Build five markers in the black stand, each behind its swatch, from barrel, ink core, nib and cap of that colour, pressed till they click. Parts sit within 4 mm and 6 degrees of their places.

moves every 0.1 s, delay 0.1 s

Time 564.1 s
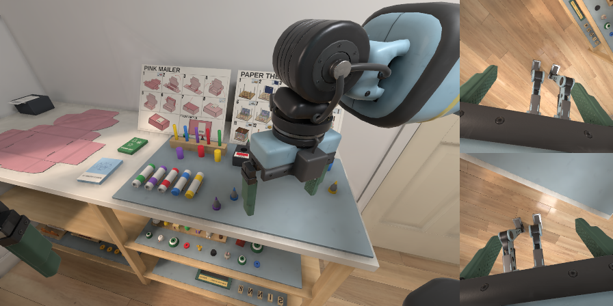C536 R522563305499600501594501534110e599522309 L434560271500600501594500535110e374521225 E480536

hold
R500498500e500504502 L500498500
R500493500e497508505 L500493500e500503504
R500486500e495507506 L500486500e500503507
R500479500501500500500e494502505 L500480500501500500500e501497506
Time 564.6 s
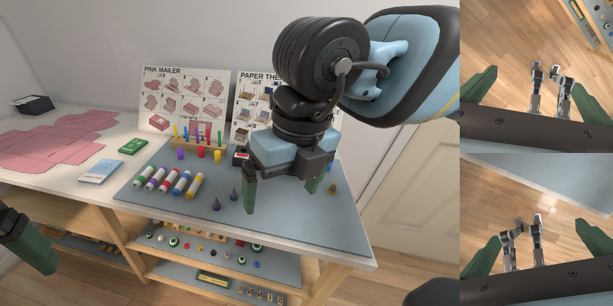C536 R522563305499600500594501534110e598525311 L434559271500600501594500535110e374523226 E480536

R500474500e493498504 L500474500e502491505
R500475499e494495503 L500474499e503488504
R500479500e496492501 L500479500e502488503
R500480500500500500500e497490500 L500480500e502486502
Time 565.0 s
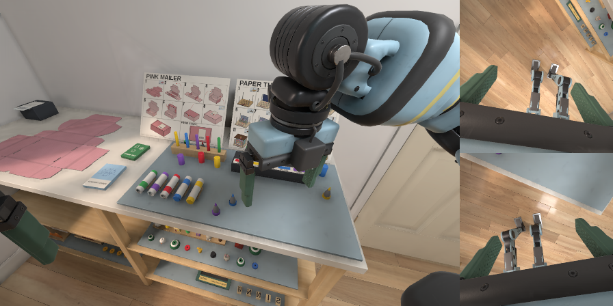C536 R521561307499600501594500534110e594533315 L433557273500600502594499535110e374529230 E480536

R500476500e497486499 L500476500e503482501
R500477500e497485498 L500477500e503482500
R500477500501500500500e497484497 L501477500501500501500e503481499
R500477500e498484497 L501477499e503480498
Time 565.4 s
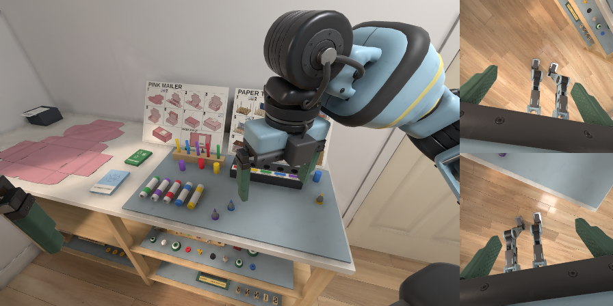C536 R520562311499600502594500534110e591538318 L432559277500600502594500535110e374533234 E480536

R500479500e498485496 L500480499e503483497
R500481500e498486496 L500481500e503484497
R499479500e498485495 L500479501e504483497
R500482500e498487494 L500481500e505486497
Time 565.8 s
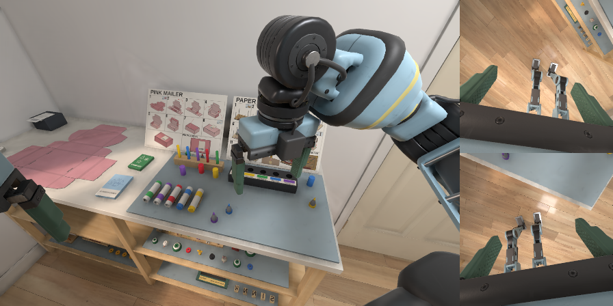C536 R518563316499600502594500534110e588542321 L430560282499600502594500535110e373535239 E480536

R500485500499500500500e499488492 L500485500499500499500e505487495
R500493500e500494492 L500493501e504492495
R499501501499500500500e498502496 L499501502499500500500e503501499
Re498505500 L499503501499500500500e501505502
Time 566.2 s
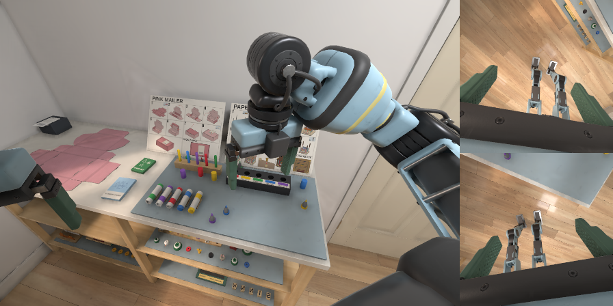C536 R516568323499600501594501534110e586547325 L427565289500600501594500535110e373540243 E480536

L500501500
hold
hold
B500500499
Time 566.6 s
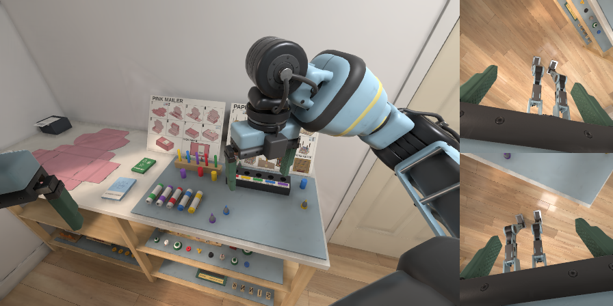C536 R516569322499600501594501534110e585548325 L427565289500600500594500535110e373542243 E480536

B503500493
B509500481
B517500467
R500501503 L500500503 B523500454
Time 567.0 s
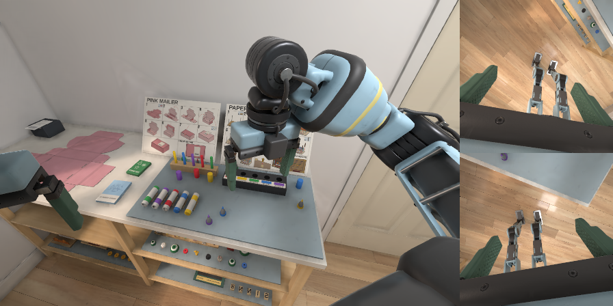C536 R516568323499600501594501534110e584548326 L427565289500600501594500535110e373542242 E480536

B528500444
B532499436
B535499429
B537498426
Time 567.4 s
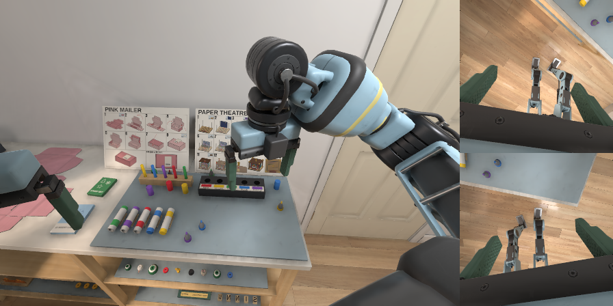C536 R516569323499600501594501534110e583548325 L428565289500600501594500535110e373541239 E480536

B538498424
B537498425
B534499430
B530499438
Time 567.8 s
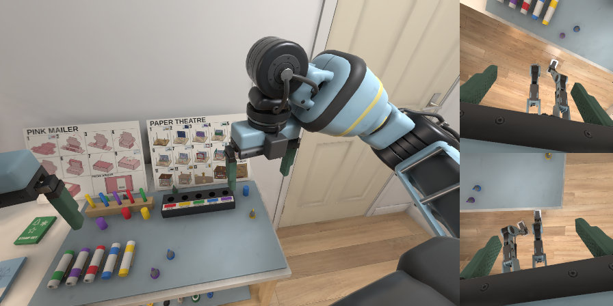C536 R516569322499600501594501534110e583548324 L428565289500600500594500535110e373541238 E480536

B526500447
B521500457
B515500468
B508500483
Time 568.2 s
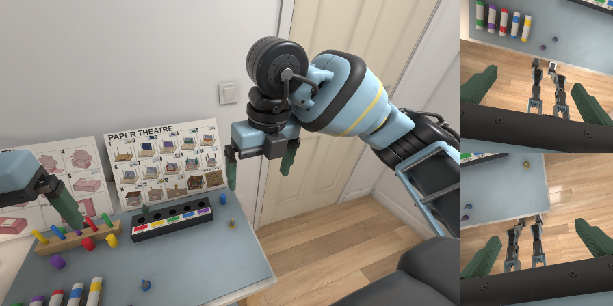C536 R516569322499600501594501534110e584548324 L428565289500600500594500535110e373541241 E480536

hold
hold
hold
hold
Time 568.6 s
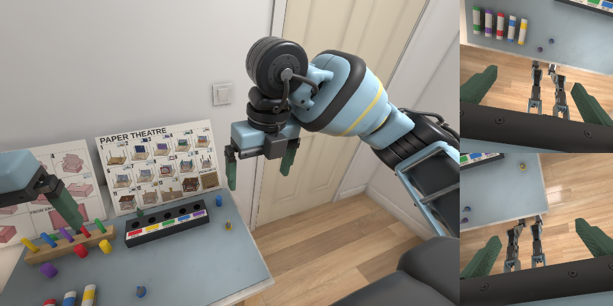C536 R516569323499600501594501534110e585548325 L428565289500600501594500535110e373541244 E480536

hold
hold
hold
E501501
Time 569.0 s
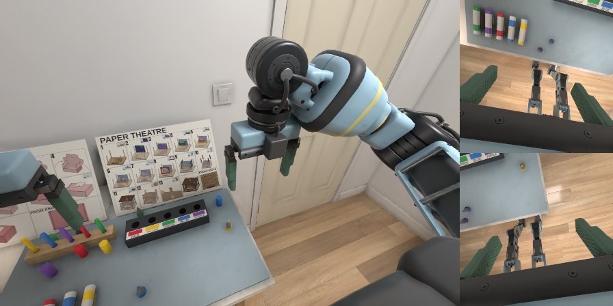C536 R516569323499600501594501534110e585548325 L428565289500600501594500535110e373541243 E480536

E516511
E542529
E567546
E576553
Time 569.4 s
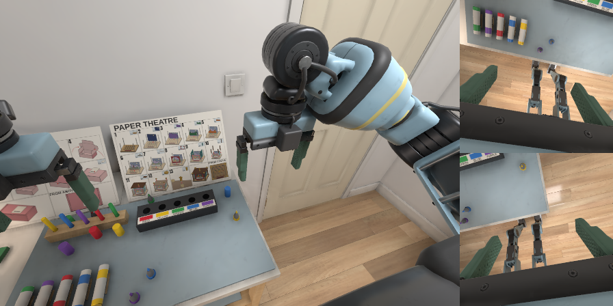C540 R524567321499600501597501526110e594547317 L433564296500600501597500526110e375540256 E485540

E563543
hold
hold
hold
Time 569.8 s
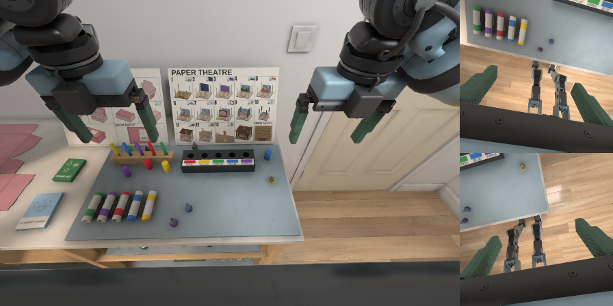C550 R546564315499600501600501501110e613544293 L452561313500600501600500501110e385537288 E499550

hold
hold
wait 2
R513504500e514495489 L491511501503505500460e488498489
R528509500e529489476 L483520502505512500460e477495479
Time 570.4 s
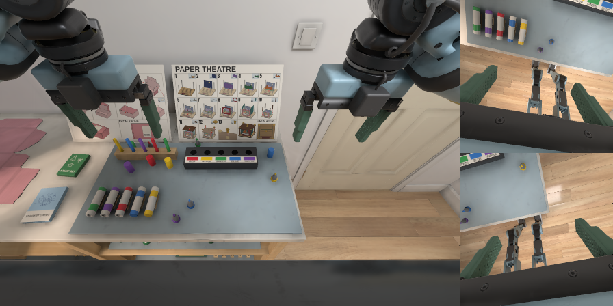C550 R548564314499600501600501500110e613544292 L453561313500600501600500499110e386537289 E500550

R539513499e537486466 L486515500504529501460e481486480
R545515499e537486461 L495505499502546502460e492488490
R547516499e533492460 L501499500501553503460e499497499
R544517500e527502464 L501500501500555503467
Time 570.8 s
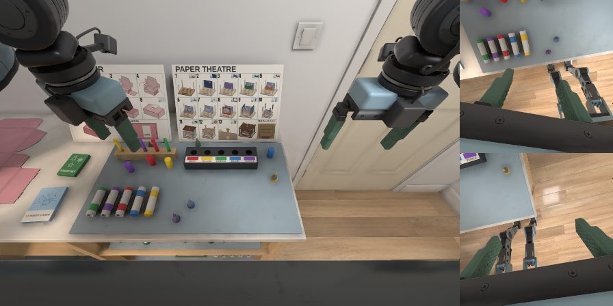C550 R565570314499600501600501500110e627538279 L448566314500600506587503451059e379533283 E500550

R535517501 L500500501500556503500e500497499
R526516500 L499500500500556503500
R514510499 L499500499500555503500e501499500
L500501500500555503500
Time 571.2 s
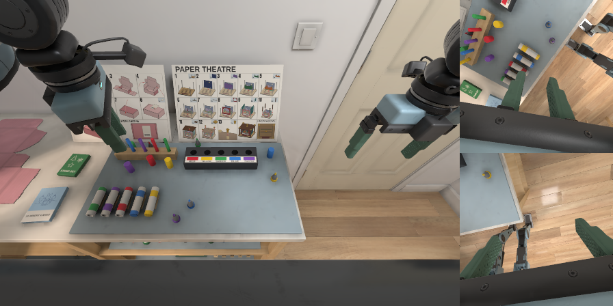C550 R579577315499600501600501500110e636540266 L448566314500600506524505403033e379533283 E500550

L500499501500555503500
L498502500501553503500
L488514501504538503500
R500500500 L476527502508523502500
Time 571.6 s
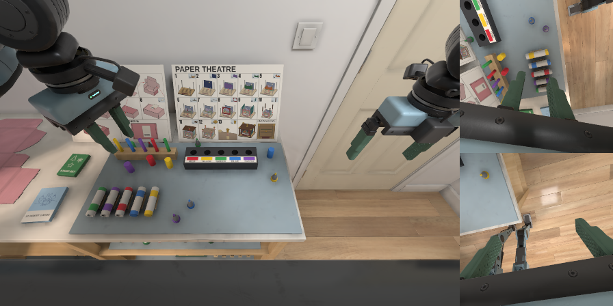C550 R579577314499600501600501500110e637540265 L447567314500600507449506414033e379535283 E500550

L470534503509517502500
L469535503509516502500
L471534503509515503500
L471534502510515503500
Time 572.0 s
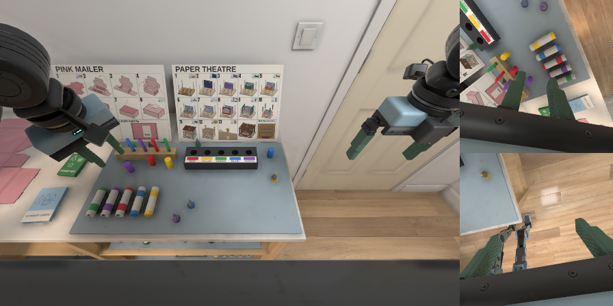C550 R579577314499600501600501500110e637541265 L435581315500598519428514432033e369543272 E500550

L471534502510515504500
L470534502510515504500
L471534503509514505500
L471534503509514505500
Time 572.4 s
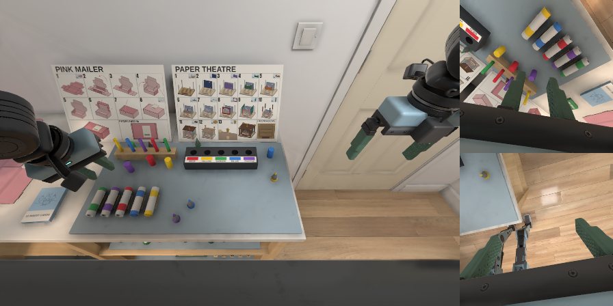C550 R579577314499600501600501500110e637541265 L422596316500594533414517452033e360548255 E500550

L471534503510514506500
L470534502510514506500
L471534502510514507500
L471534503510514507500
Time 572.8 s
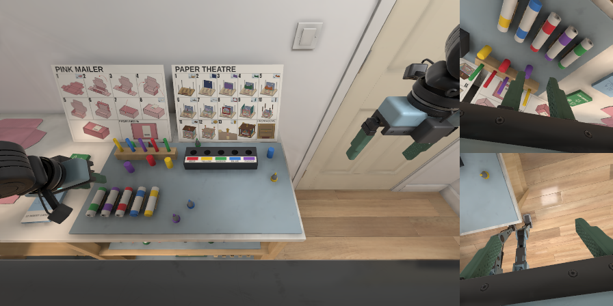C550 R579577314499600501600501500110e637541265 L409611317500589546405514473033e356548240 E500550

L471535503510513508500
L473534502509512508500
L477530502508511507500
L482524501507509506500
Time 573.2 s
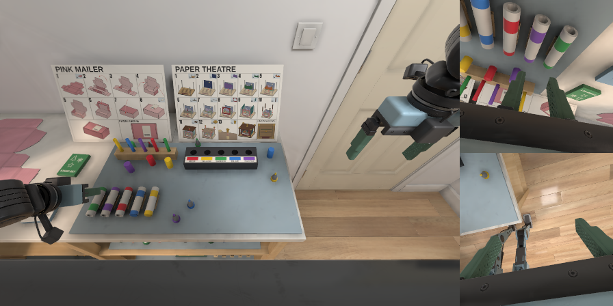C550 R579577314499600501600501500110e637541265 L397626318500582558400504493033e355548232 E500550

L490515500504505504500
hold
hold
hold
